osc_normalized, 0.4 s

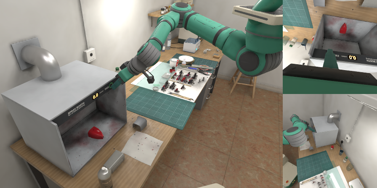R 294 537 298, 47 47 -74, -71 71 0, 0. Camera -476 598 770, 80 -20 -56, -24 -97 1

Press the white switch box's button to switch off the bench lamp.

[-0.072, -0.076, -0.002, 0.000, 0.000, 0.000, 1.00]
